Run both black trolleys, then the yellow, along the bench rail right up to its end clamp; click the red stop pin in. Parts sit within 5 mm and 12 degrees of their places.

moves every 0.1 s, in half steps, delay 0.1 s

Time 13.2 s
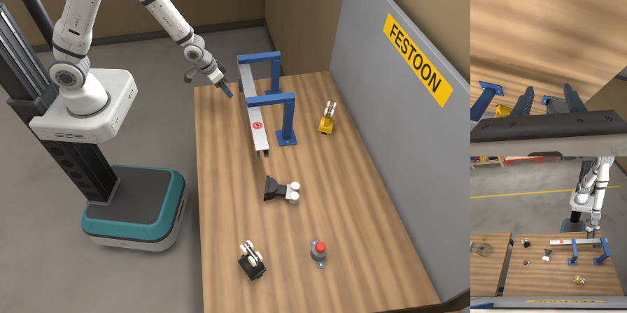C552 R479704490537593507455512588053e406572480

hold
hold
R500500500
B500500497
B500500489
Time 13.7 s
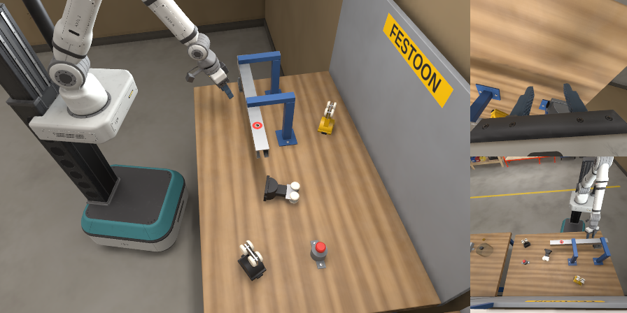C552 R479704490533594507453510588053e406572480

B500500477
B500500463
R500500497 B500499450
B500499437
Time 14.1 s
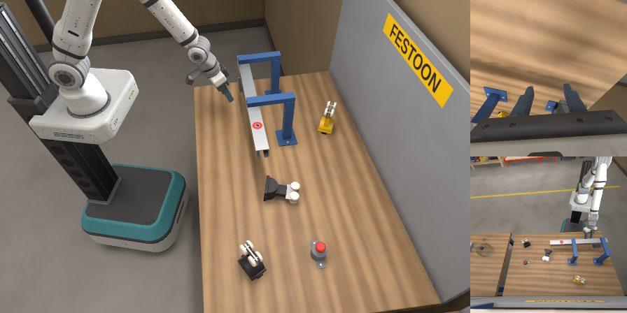C552 R480704481534594505458510590053e406572476

R500500497 B499499426
B499497417
B500496407
R500500497 B500495399
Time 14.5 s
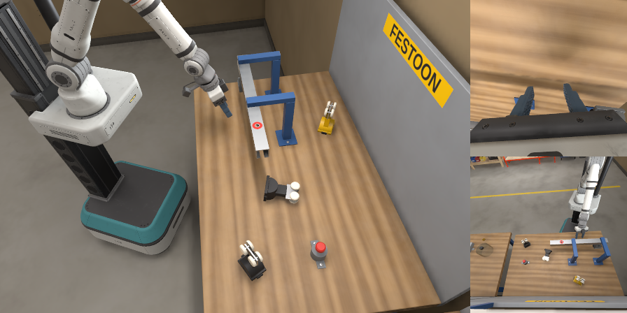C552 R479704458534594499474510596053e406572465

B500494391
B500493386
B501490386
B500489385
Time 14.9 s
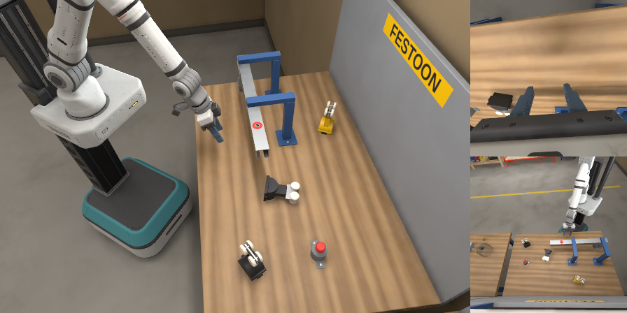C552 R472704427533594492496510599053e402572450

R499498501 B501487383
B503483393
B500485400
B499483405
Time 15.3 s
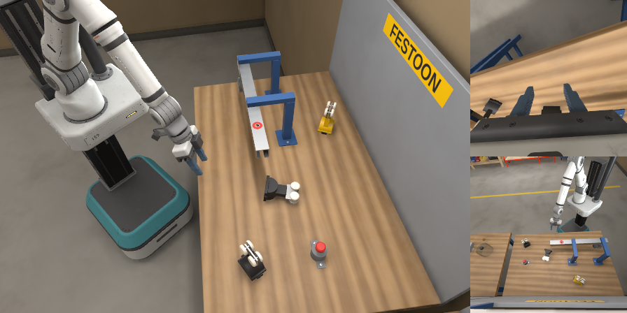C552 R456704394530594483522510597053e395572435

B501478422
B499479429
R503500506 B498478435
B499474450
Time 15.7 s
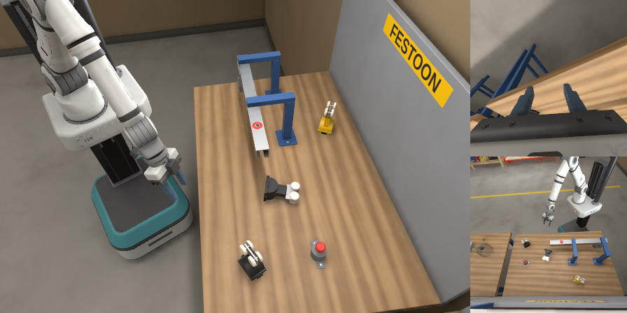C552 R442703375526594478538511592053e389572425

B498474460
B497474470
R502498504 B498472483
R500500500 B502471491
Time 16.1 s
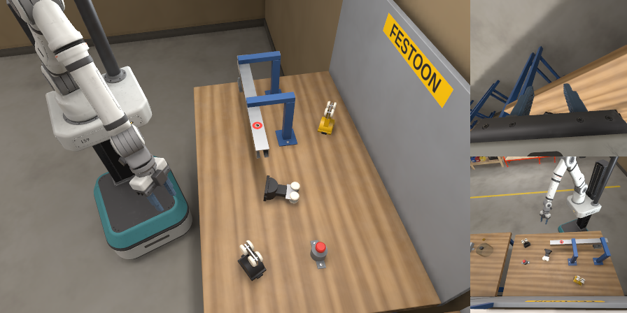C552 R436704368525594477544510589053e386572421

R501500501 B509471496
B518471506
B525472515
B530473518
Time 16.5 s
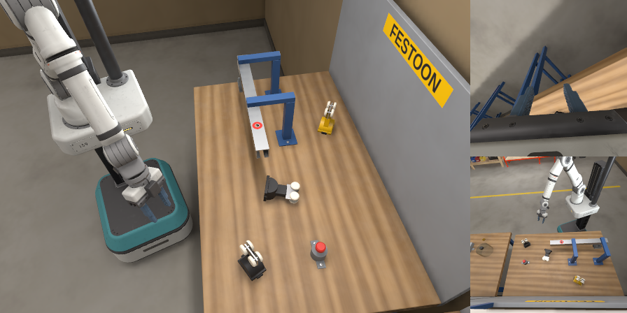C552 R435704357524594476547510587053e387572412

R501500501 B536474518
B541474518
B544475519
B545476519
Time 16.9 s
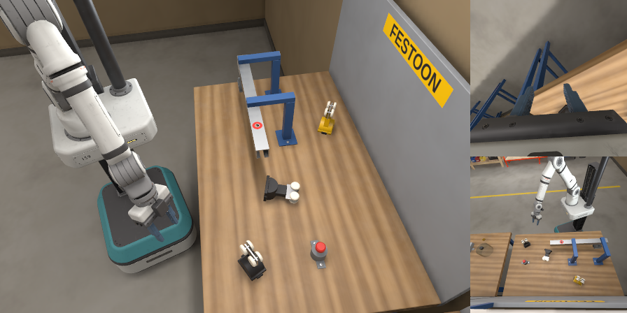C552 R443704341524594476547510587053e395572396

B546476519
B545477519
B542477519
B539478519
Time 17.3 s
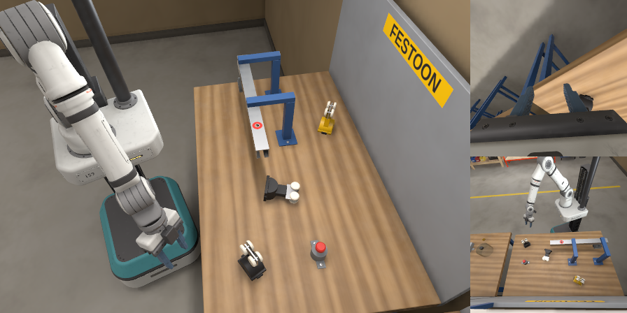C552 R452704323524594476547510587053e404572378

B534478519
B528479519
B522479519
B514479519
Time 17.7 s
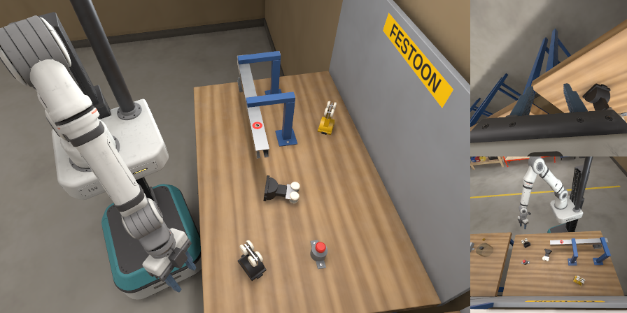C552 R458704310524594476547510587053e410572366

B505479519
hold
hold
hold
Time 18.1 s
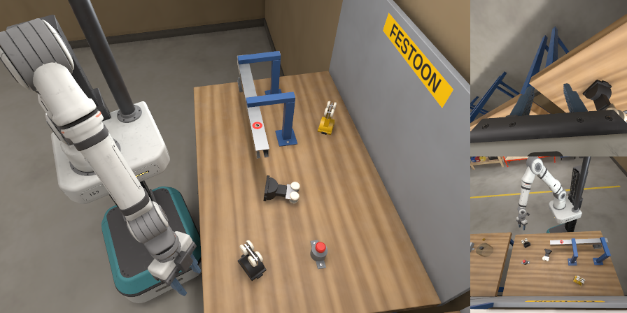C552 R461704311525594476545510588053e411572365

hold
hold
hold
hold
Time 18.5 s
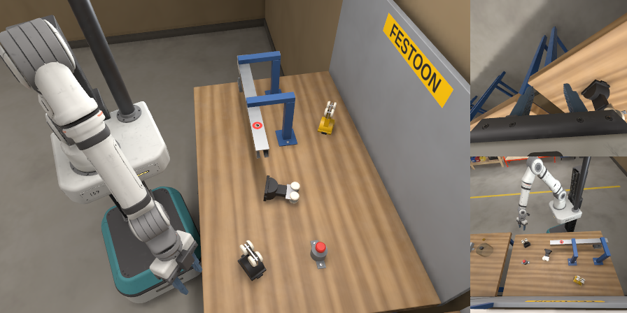C552 R461704311525594476545510589053e412572365

R506502517510500504500 B500500500
R514502538520498510500
R536504558525496515500
R554504577525494515500
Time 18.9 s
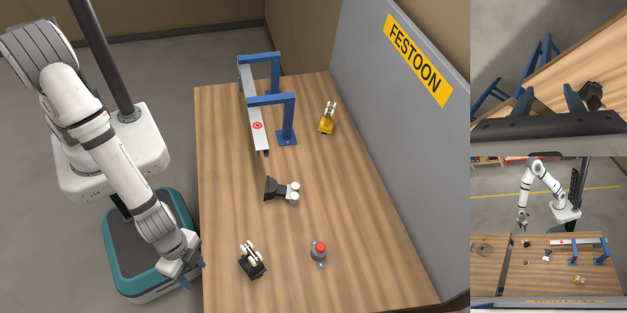C552 R465705317519597488543503590053e415573366

R567502589522492515500
R574506590522490515500
R577506590518490516500
R579504592515490516500
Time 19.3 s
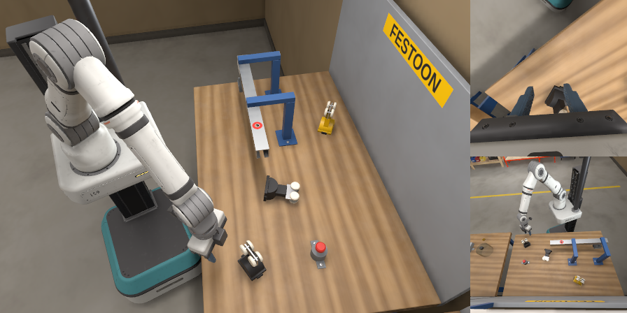C552 R480705337507600503538494592053e426577371

R580502590512490516500
R580504587511490515500
R579504586508490515500
R580504587506492517500
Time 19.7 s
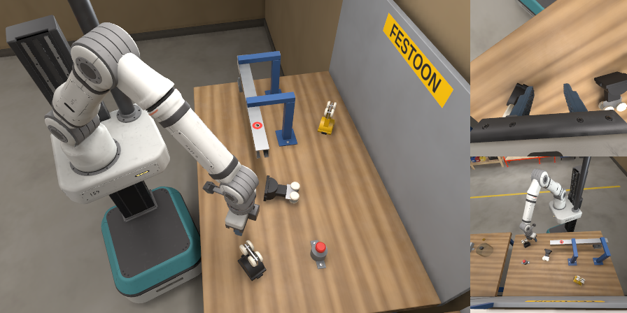C552 R497706356494599510532492595053e439584378

R581504586504492517500
R580504584501492517500
R580502582501492517500
R578502580501492517500
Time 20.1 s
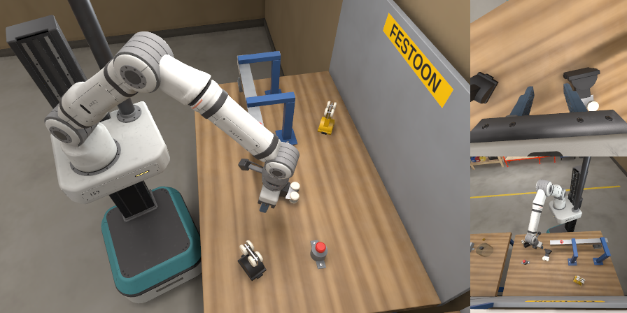C552 R514707373481598511527495596053e452595387

R572504572498490517500
R562504560498490517500
R541502541499490518500
R522500520502492518500
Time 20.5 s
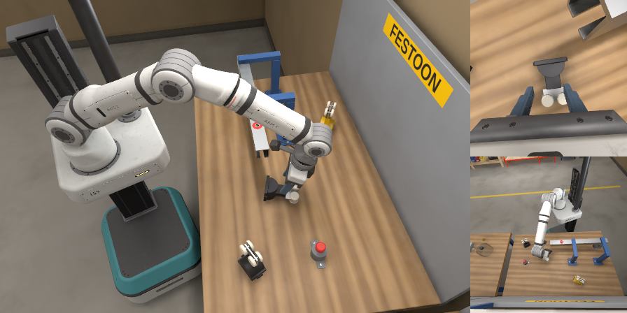C552 R527707386467594507520499598053e464612395

R509500508
hold
hold
R499498499500498500500
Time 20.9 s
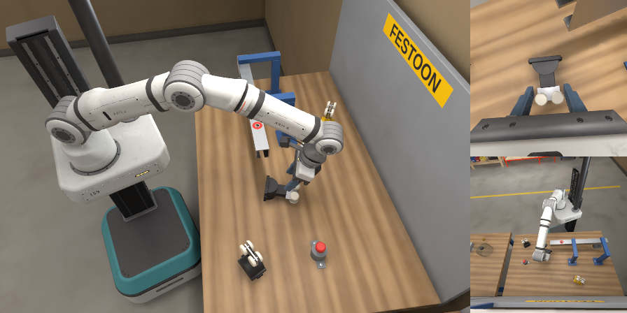C552 R528707387462592508519499598053e466617395

hold
R500500500500500500500
R500502500
R496516499
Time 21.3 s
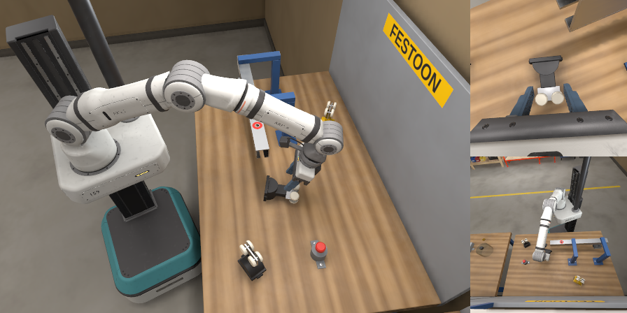C552 R528708387462592508518499598053e466617395

R490532499500498497500
R486544501
R483546501500498497500
R486544501500498497500
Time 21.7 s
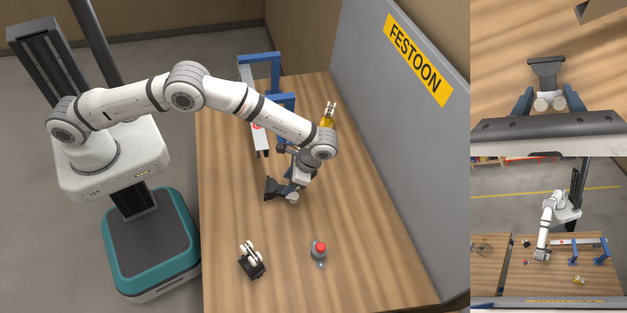C552 R526716387463593507517499599053e466617395

R489536500
R489530500
R490524502
R493514502
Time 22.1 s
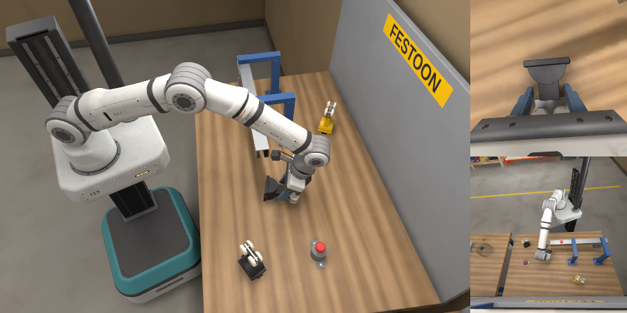C552 R523723387464593507516499599053e466618395

hold
R500500500
R500500500500500500471
R500500500
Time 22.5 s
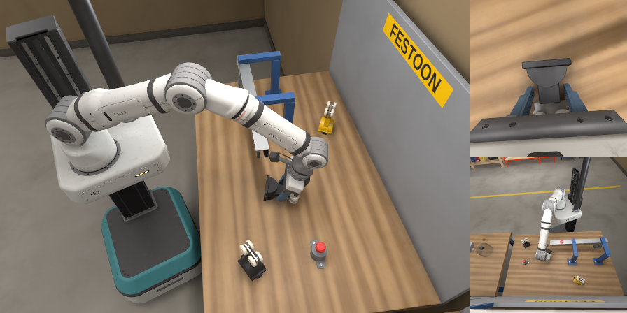C552 R523723387464593507516499599052e466618395

hold
hold
hold
hold
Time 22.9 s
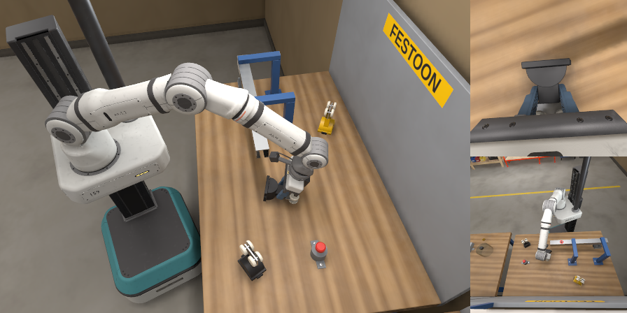C552 R523723387464593507516499599036e466618395

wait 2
R501478499499500499500
R500458494495498493500
R502446477488496478500
R504446460480494460500
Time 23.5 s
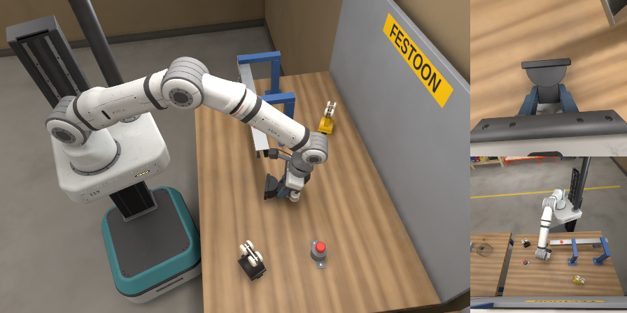C552 R523717385471596502515502599035e463610395

R507448452478492447500
R505452453480492439500
R501456460486492435500
R497458468492494435500
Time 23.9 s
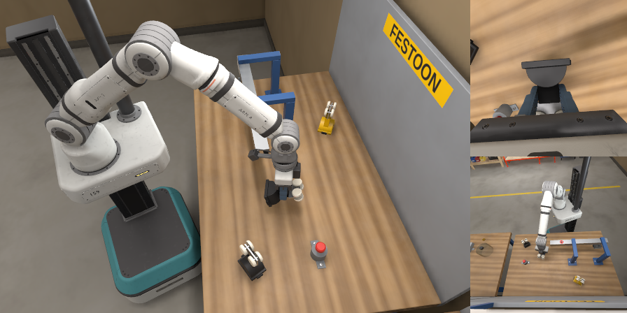C552 R524707376514598488512510599035e448587395

R493462475495494435500
R489466485496494434500
R483468495497494432500
R478470504497494432500
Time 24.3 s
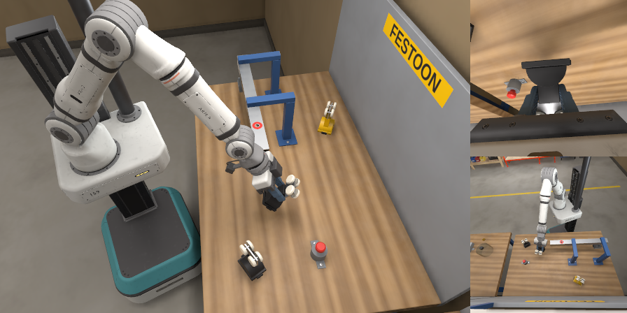C552 R522700372559580488512507599035e436577393

R472474512497488435500
R468478523497482438500
R469482531502476445500
R473486532507472452500
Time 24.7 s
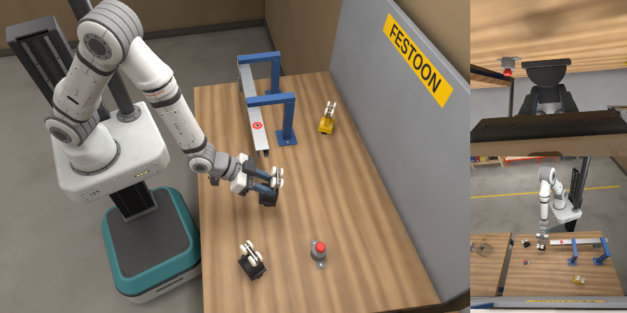C552 R515696377588547496502504600035e437579388

R483488528508472464500
R488492519506478479500
R495494509504488490500
hold
